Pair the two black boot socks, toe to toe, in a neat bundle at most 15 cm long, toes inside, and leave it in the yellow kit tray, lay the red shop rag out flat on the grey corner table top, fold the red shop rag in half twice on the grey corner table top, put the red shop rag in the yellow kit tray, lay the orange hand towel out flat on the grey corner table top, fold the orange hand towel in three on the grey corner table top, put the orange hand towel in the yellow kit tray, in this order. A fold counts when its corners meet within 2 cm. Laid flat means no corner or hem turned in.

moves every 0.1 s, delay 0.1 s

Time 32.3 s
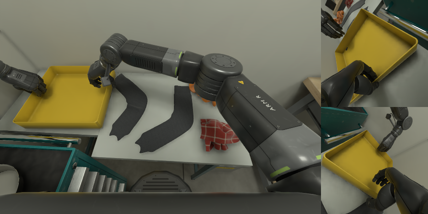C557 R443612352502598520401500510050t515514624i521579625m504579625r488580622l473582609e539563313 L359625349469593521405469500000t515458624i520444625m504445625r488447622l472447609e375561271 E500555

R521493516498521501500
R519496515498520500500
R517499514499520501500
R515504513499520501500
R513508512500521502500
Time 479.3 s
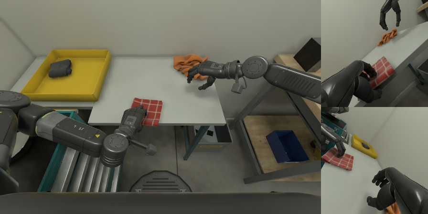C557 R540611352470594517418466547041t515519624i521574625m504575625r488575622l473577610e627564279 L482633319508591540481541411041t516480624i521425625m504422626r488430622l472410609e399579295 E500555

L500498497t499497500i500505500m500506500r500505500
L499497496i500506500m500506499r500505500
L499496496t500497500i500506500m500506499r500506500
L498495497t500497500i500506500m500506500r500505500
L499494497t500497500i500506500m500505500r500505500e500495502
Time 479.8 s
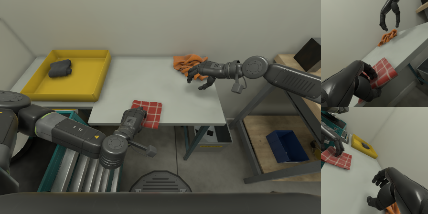C557 R540611352470594517418466547041t515519624i521575625m504575625r488575622l473577610e627564279 L482632317508591540481540411030t515476624i521432626m504430625r488438622l472410609e399579295 E500555

L499494497t500497500i500506500m500505500r500506500
L499494497t500496500i500506500m500505500r500505500
L498494497t500496500i500506500m500505500r500506500
L498494497t500496500i500506500m500505500r500506500
L499495497t500496500i500507500m500505500r500506500
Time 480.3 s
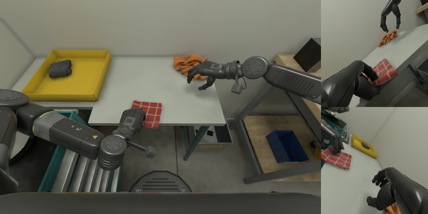C557 R540611353470594517418466547041t515519624i521575625m504575625r488575622l473577610e626564279 L482630316508592539481540410016t515471624i521441626m504438625r488446622l472410609e399578296 E500555

L499496498t500496500i500507499m500505500r500505499
Lt500496500i500507499m500505500
Lt500496500i500506499m500505500
Lt500496500m500505500
Lt500495500i500504499m500505500
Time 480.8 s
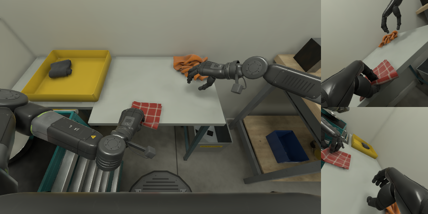C557 R540611353470594517418466547041t515519624i521574625m504575625r488575622l473577610e627564279 L482629316508592539481540410003t515466625i521450626m504446626r488453621l472410609e399577296 E500555

Lt500493500m500506500
Lt500492499
Lt501489497i499506498m500504498
Lt502476491i498512495m500507496l500501500
L500497501t503467485i497517492m501510494
L500491505499500500500t504466485i497519492l500501500
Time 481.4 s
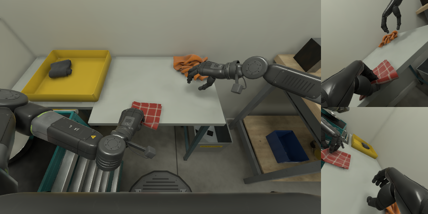C557 R540611353470594517418466547041t515519624i521574625m504575625r488575622l473577610e627564279 L482629316508592539481540410000t515465626i522450626m504451626r488453621l472410609e399577296 E500555

L499482512497500500500l500502501
L496472520495500501500e492469504
L491464527494499501500e486461500
L485459530494499501500l501499500e480456493
L478456532495498501500e475456485
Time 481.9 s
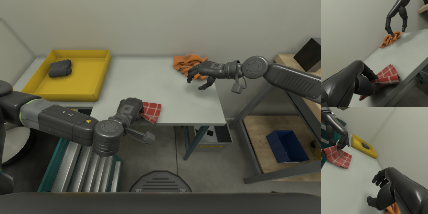C557 R540611352470594517418466547041t515519624i521574625m504575625r488575622l473577610e627564279 L481619322507594534481535408000t516465626i522450626m505451626r488453621l472412610e396567296 E500555

L473455532495498501500e475458480
L471456532496498501500e476464477
L470457532496498501500e480469477
L467460532496498500500
L463467530496497500500
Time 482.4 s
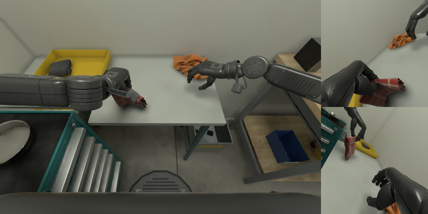C557 R540611352470594517418466547041t515519624i521574625m504575625r488575622l473577610e627564279 L469599338505596527483527405000t516465626i522450626m505451626r488453621l473412610e385549287 E500555

L457475527496497500500
L451484525497497501500
L446490523497496501500e482499471
L444493522498496501500e485500473
L444494522498496500500e488498476
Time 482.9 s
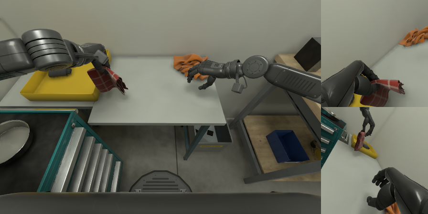C557 R540611352470594517418466547041t515519624i521574625m504575625r488575622l473577610e627563278 L448588351503598521488521403000t515465626i522450626m505451626r488453621l473412610e376544274 E500555

L444497522497496500500e490501480
L445500523497496500500
L446509522497496501500
L449516521498495501500
L453521519498495500500
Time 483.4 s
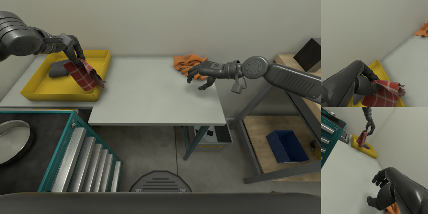C557 R540611352470594517418466547041t515519624i521575625m504575625r488575622l473577610e627564279 L421589361501599516494516402000t515465626i522450626m505451626r488453621l473412610e372545266 E500555

L460521516499496500500
L471516511499497500500
L483509506
L493503502
hold
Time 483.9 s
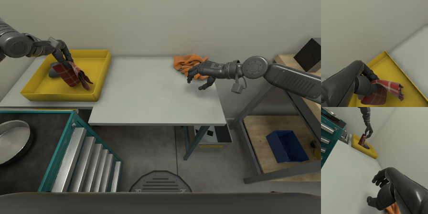C557 R540611352470594517418466547041t515519624i521574625m504575625r488575622l473577610e627564278 L404597368501599514500514401000t515465626i522450626m505451626r488453621l473412610e371548265 E500555

hold
hold
hold
L501498499
L502498499
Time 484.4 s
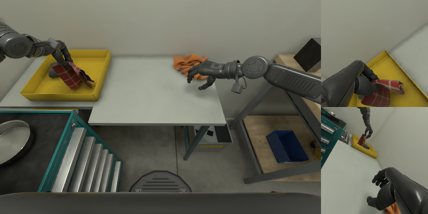C557 R540611352470594517418466547041t515519624i521575625m504575625r488575622l473577610e627564279 L404598368501599514500514401000t515465626i522450626m505451626r488453621l473412610e371548265 E500555

hold
L502498499
hold
hold
hold
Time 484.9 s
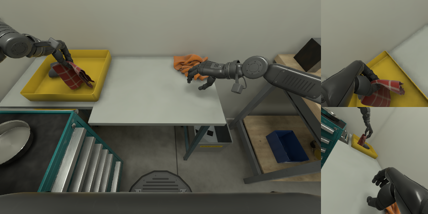C557 R540611352470594517418466547041t515519624i521574625m504575625r488575622l473577610e627564278 L404598368500599514500514401000t515465626i522450626m505451626r488453621l473412610e371548266 E500555

hold
hold
hold
hold
hold
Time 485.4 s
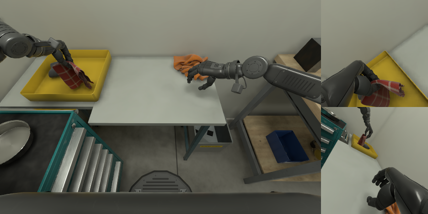C557 R540611352470594517418466547041t515519624i521574625m504575625r488575622l473577610e627564279 L404598368500599514500514401000t515465626i522450626m505451626r488453621l473412610e371548266 E500555

hold
hold
L500503501
L500508503
L500516507
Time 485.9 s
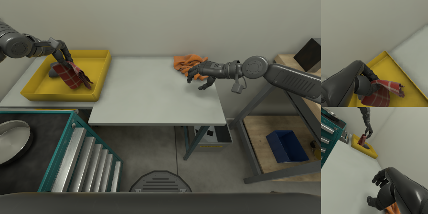C557 R540611352470594517418466547041t515519624i521575625m504575625r488575622l473577610e627564279 L404598369500599514500514401000t515465626i522450626m505451626r488453621l473412610e371548266 E500555

L501522511e506501514
L501526516
L501526520
L500524525
L500522530
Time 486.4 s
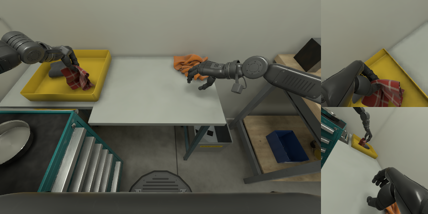C557 R540611352470594517418466547041t515519624i521575625m504575625r488575622l473577610e627564279 L404609375501599514500514401000t515465626i522450626m505451626r488453621l473412610e374550272 E500555

L501519534
L501519535
L501517535502500501500
L500516534503499501500
L500515532504499500500
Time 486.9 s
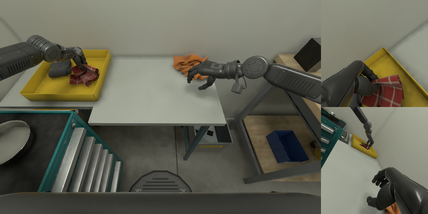C557 R540611352470594517418466547041t515519624i521574625m504575625r488575622l473577610e627564278 L404619391501599514499514401000t515465626i522450626m505451626r488453621l473412610e384555286 E500555

L501513531505500500500
L500511529505500500500
L500508527
L500505524
L501503521
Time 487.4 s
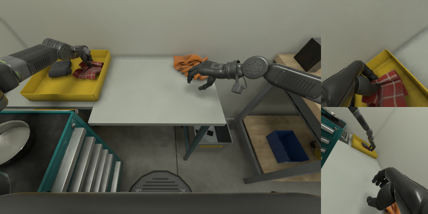C557 R540611352470594517418466547041t515519624i521575625m504575625r488575622l473577610e627564278 L404625406500598519500519402000t515465626i522450626m505451626r488453621l473412610e396562297 E500555

L500502515
L500501510
hold
L500500501
hold
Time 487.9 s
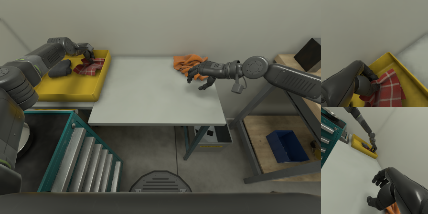C557 R540611352470594517418466547041t515519624i521575625m504575625r488575622l473577610e627564278 L404627413500598520500520402000t515464626i522450626m505451626r488453621l473412610e406567304 E500555

L500499499501500500500
hold
hold
hold
L500494497
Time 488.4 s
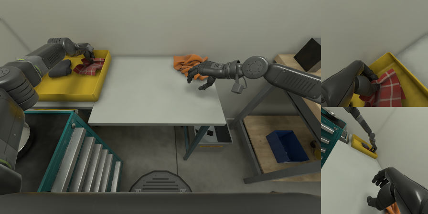C557 R540611352470594517418466547041t515519624i521574625m504575625r488575622l473577610e627564278 L404627413500598521500521402000t515464626i522450626m505451626r488453621l473412610e406567304 E500555

L500488495
L500478491499500500500e483481493
L500471488498500500500e481475492
L499464485498500500500
L500463483497500500500
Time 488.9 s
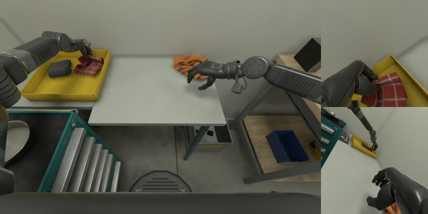C557 R540611352470594517418466547041t515519624i521575625m504575625r488575622l473577610e627564278 L404619410500598519500519402000t515464626i522450626m505451626r488453621l473412610e401561301 E500555

L500463480494499500500
L500465477491498500500
L500469473488498500500
L500473469486498499500
L500481466484497499500
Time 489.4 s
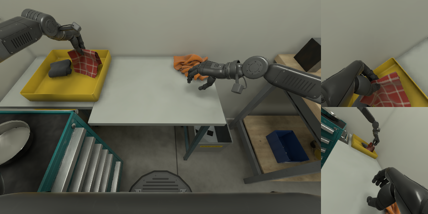C557 R540611352470594517418466547041t515519624i521575625m504575625r488575622l473577610e627564278 L404603399500600507502507400000t515465626i522450626m505451626r488453621l473412610e392550295 E500555

Re500500500 L500488464484497499500e493484492
L500495463483497499500
L500500463483497499500
L500503464483497499500
L500503466484497499500
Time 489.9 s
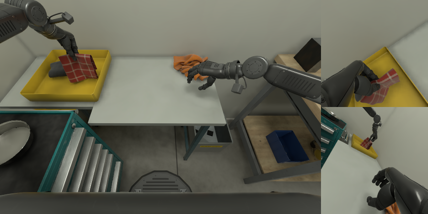C557 R540611352470594517418466547041t515519624i521574625m504575625r488575622l473577610e627564278 L404600382502598481508481402000t515465626i522450626m505451626r488453621l473412610e388543291 E500555

L501502473487498499500
L500500481491498499500
L501499490
hold
L501499498
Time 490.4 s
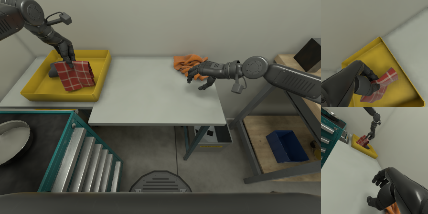C557 R540611352470594517418466547041t515519624i521574625m504575625r488575622l473577610e627564278 L404601372504594466510466407000t515465626i522450626m505451626r488453621l473412610e387543289 E500555

L500499499
hold
hold
hold
hold
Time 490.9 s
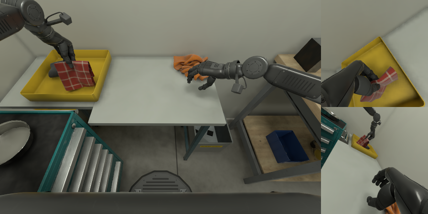C557 R540611352470594517418466547041t515519624i521575625m504575625r488575622l473577610e627564278 L404601372504594466510466407000t515465626i522450626m505451626r488453621l473412610e387543289 E500555

hold
hold
hold
hold
hold
hold
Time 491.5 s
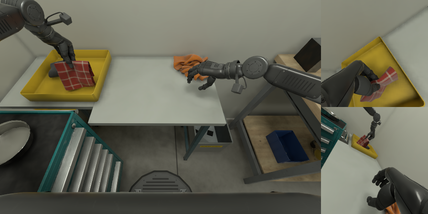C557 R540611352470594517418466547041t515519624i521574625m504575625r488575622l473577610e627564278 L404601372504594466510466407000t515465626i522450626m505451626r488453621l473412610e387543289 E500555

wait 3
L500495501502500500500
L501492504506500501500
L501486509511500501500
L501482513515500502500
L500481518518500502500e493496490
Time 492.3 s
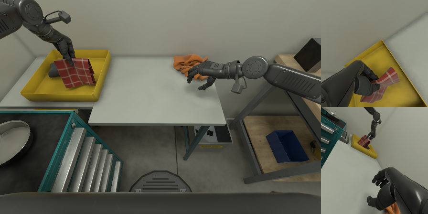C557 R540611352470594517418466547041t515519624i521574625m504575625r488575622l473577610e627564278 L404598375503597475510475404000t515465626i522450626m505451626r488453621l473412610e386542287 E500555

L500483521520501502500e494496492
L500487524521501501500
L500490525521501501500
L500493526520501501500
L500493526520501502500
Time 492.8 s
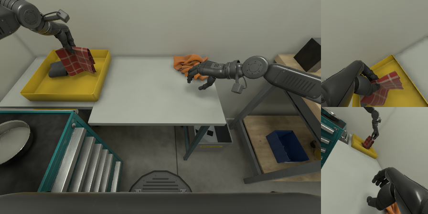C557 R540611352470594517418466547041t515519624i521575625m504575625r488575622l473577610e627564278 L404592387500600507509507401000t515464626i522450626m505451626r488453621l473412610e383541284 E500555

L500492526521501502500
L501493525521501502500
L500493525520501501500
L500495523519501501500
L500495518515501501500
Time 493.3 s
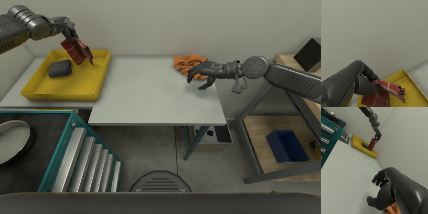C557 R540611352470594517418466547041t515519624i521574625m504575625r488575622l473577610e627564278 L404589401497592538507538408000t515464626i522450626m505451626r488453621l473412610e383546285 E500555

L501497512510500501500
L501497506505500501500
hold
L500498499501500500500
hold
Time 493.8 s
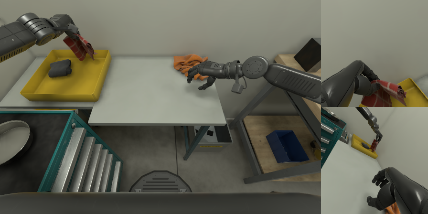C557 R540611352470594517418466547041t515519624i521574625m504575625r488575622l473577610e627564278 L404588406496587549506549413000t515464625i522449626m505451626r488453621l473412610e384550286 E500555

hold
L500498499
hold
hold
hold
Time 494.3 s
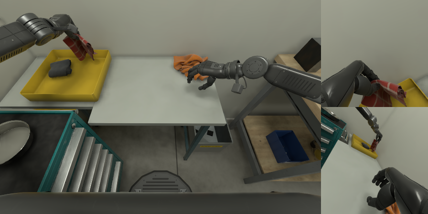C557 R540611352470594517418466547041t515519624i521574625m504575625r488575622l473577610e627564278 L404588406497587549506549413000t515464625i522449626m505451626r488453621l473412610e384550286 E500555

hold
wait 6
L501499500498500500500e503494503
L501500501495500500500e506489506
L501500503491500499500
L501502503486500499500
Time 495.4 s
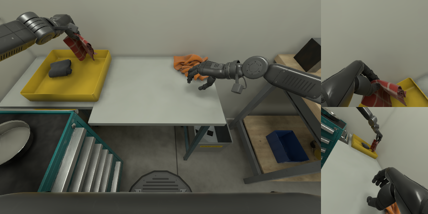C557 R540611352470594517418466547041t515519624i521575625m504575625r488575622l473577610e627564278 L404588406497588547506547412000t515464625i522449626m505451626r488453621l473412610e385548287 E500555

L501502505484500499500
L502503505482500499500
L502506506482500499500
L503508507482500499500
L502512508483500499500
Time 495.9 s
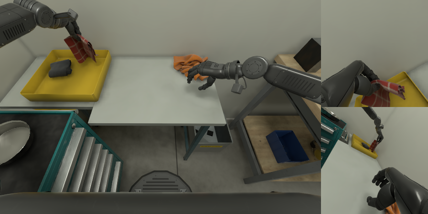C557 R540611352470594517418466547041t515519624i521574625m504575625r488575622l473577610e627564278 L404591408499597523507523403000t515464626i522450626m505451626r488453621l473412610e394544296 E500555

L502513508484500499500
L501510507487500500500
L501507503491500500500
L501504499
hold
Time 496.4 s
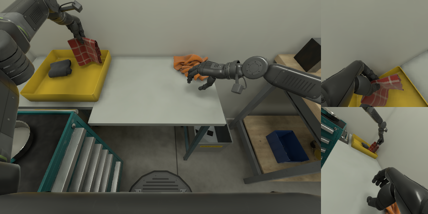C557 R540611352470594517418466547041t515519624i521575625m504575625r488575622l473577610e627564278 L405596411501600498507498400000t515464626i522450626m505451626r488453621l473412610e420549311 E500555

hold
hold
hold
hold
hold
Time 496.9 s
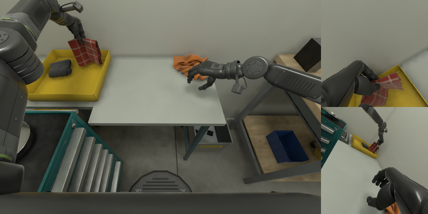C557 R540611352470594517418466547041t515519624i521574625m504575625r488575622l473577610e627564278 L405597411500600498507498400000t515464626i522450626m505451626r488453621l473412610e419549311 E500555

hold
L500499498
hold
hold
hold
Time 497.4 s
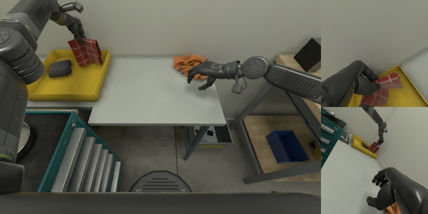C557 R540611352470594517418466547041t515519624i521575625m504575625r488575622l473577610e627564278 L405597411500600498507498400000t515464626i522450626m505451626r488453621l473412610e420549311 E500555

hold
hold
hold
hold
hold
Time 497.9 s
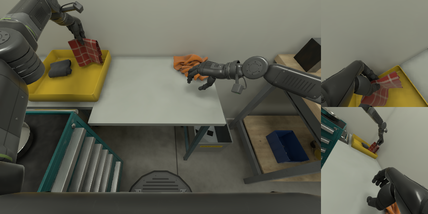C557 R540611352470594517418466547041t515519624i521574625m504575625r488575622l473577610e627564278 L405597411500600498507498400000t515464626i522450626m505451626r488453621l473412610e420549311 E500555

hold
hold
hold
hold
hold
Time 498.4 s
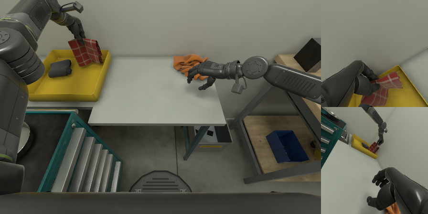C557 R540611352470594517418466547041t515519624i521574625m504575625r488575622l473577610e627564278 L405597411500600498507498400000t515464626i522450626m505451626r488453621l473412610e420549311 E500555

hold
hold
L499499500502500500500
L499500500505500501500
L498503501510500501500
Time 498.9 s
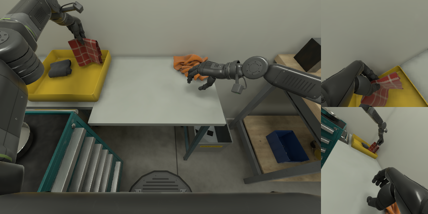C557 R540611352470594517418466547041t515519624i521574625m504575625r488575622l473577610e627564278 L404597411500600500507500400000t515464626i522450626m505451626r488453621l473412610e419549311 E500555

L499505499514500501500
L498507497515500500500e461497479
L500508493513500500500e468497480
L501510488509500500500e474496481
L502511483506501500500
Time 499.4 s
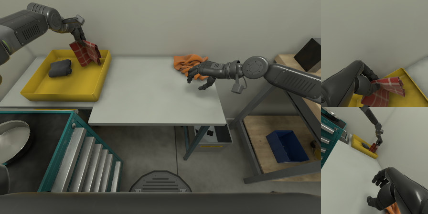C557 R540611352470594517418466547041t515519624i521574625m504575625r488575622l473577610e627564278 L404600412498598520507520402000t515464626i522449626m505451626r488453621l473412610e401548301 E500555

L501513480504501500500
L500513479504500500500
L500516477503500500500
L500518476503500500500
L500519476503500500500
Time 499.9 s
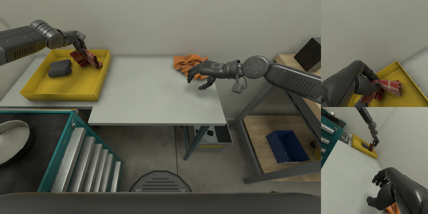C557 R540611352470594517418466547041t515519624i521574625m504575625r488575622l473577610e627563278 L404607403498596527507527404000t515464625i522449626m505451626r488453621l473412610e390547293 E500555

L501519477504500500500
L501518477505500500500
L500519477506500500500
L500518477507500500500
L500518478507500500500
